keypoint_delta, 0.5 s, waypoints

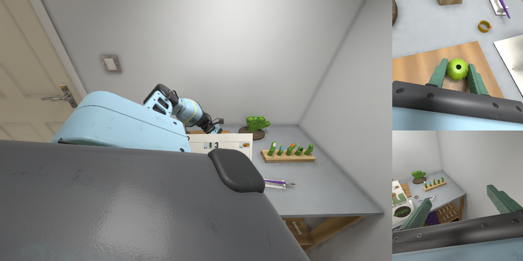R 377 100 -131, 51 31 80, 86 -23 -46, 110. L 162 575 588, 66 67 -36, -48 0 -88, 39. Head 75 38. Camera 606, 0 62 79, 100 0 0

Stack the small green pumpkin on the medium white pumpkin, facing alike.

L498469500506499510496499493 E500500
